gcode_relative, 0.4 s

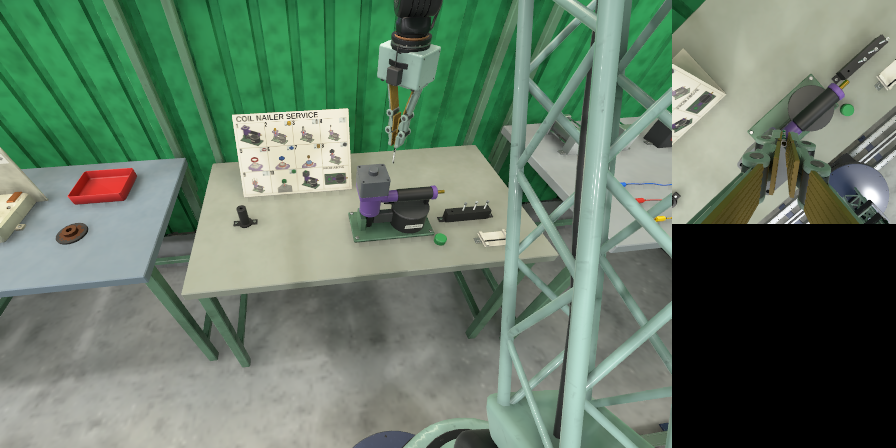R 812 -74 332, 0 -2 -100, -77 -63 1, 7. Camera 59 200 815, 67 -9 -73, -13 -99 0

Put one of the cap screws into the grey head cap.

G91 G1 X3.3 Y26.7 Z-3.1 A-0.1 B-0.2 C15.1 S0.4
